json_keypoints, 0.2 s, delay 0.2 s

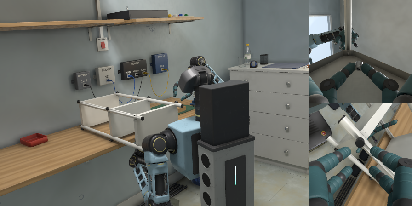R 326 -50 1010, -12 66 -74, 49 69 53, 29, tips 18 -22 131, 19 23 131, -19 22 131, -19 -22 131. L 326 114 892, 15 -57 81, -16 79 59, 112, tips 19 92 115, 19 -92 115, -19 -16 133, -19 8 131. Base. Camera -997 732 1346, 88 -42 -23, -45 -89 -8
{"right": {"points": [341.2, -129.5, 1098.6, 314.3, -67.0, 996.8, 338.4, -33.4, 1022.8], "thumb": [18.4, -22.3, 131.3], "index": [18.6, 22.7, 131.3], "middle": [-18.6, 22.0, 131.2], "ring": [-18.6, -22.1, 131.4]}, "left": {"points": [308.5, 182.8, 794.9, 315.7, 166.4, 930.6, 336.5, 62.1, 852.9], "thumb": [19.0, 92.3, 115.0], "index": [18.6, -91.6, 115.2], "middle": [-18.6, -15.7, 132.9], "ring": [-18.6, 8.4, 130.6]}, "base": [0.0, 0.0, 0.000]}

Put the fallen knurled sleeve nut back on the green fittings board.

{"right": {"points": [341.7, -129.8, 1098.4, 314.6, -67.1, 996.7, 338.8, -33.5, 1022.7], "thumb": [18.4, -22.9, 131.3], "index": [18.6, 22.8, 131.2], "middle": [-18.6, 22.0, 131.3], "ring": [-18.6, -22.3, 131.5]}, "left": {"points": [310.6, 171.6, 699.4, 332.0, 149.7, 832.9, 334.2, 46.9, 750.6], "index": [18.6, -91.8, 115.0], "middle": [-18.6, -2.1, 127.9], "ring": [-18.6, -4.1, 125.0]}, "base": [0.0, 0.1, 0.000]}
